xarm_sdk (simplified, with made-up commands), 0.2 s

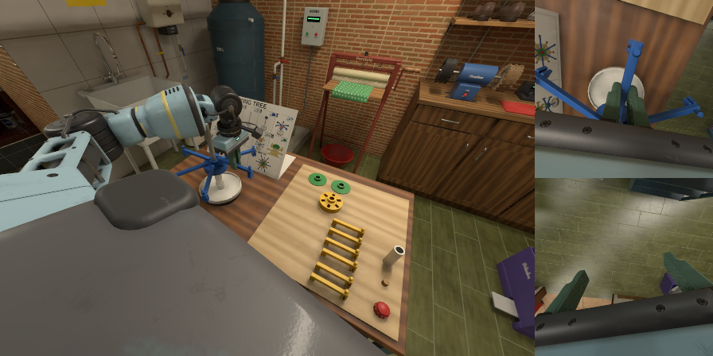R 367 -403 1197, 1 1 -100, 86 51 1, 110. L 431 452 1009, 0 -1 -100, -99 -15 0, 11. Base. Head 39 44. Camera 107 52 1424, 56 46 -69, 63 -78 0
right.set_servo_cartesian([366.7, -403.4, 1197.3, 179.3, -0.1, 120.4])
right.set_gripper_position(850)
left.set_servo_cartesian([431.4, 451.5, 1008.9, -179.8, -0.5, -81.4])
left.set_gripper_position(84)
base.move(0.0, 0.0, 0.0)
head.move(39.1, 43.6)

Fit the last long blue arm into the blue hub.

right.set_servo_cartesian([366.6, -403.4, 1197.3, 179.2, -0.1, 120.4])
left.set_servo_cartesian([431.5, 451.5, 1003.5, -179.8, -0.5, -81.4])
left.set_gripper_position(0)
head.move(39.0, 43.5)
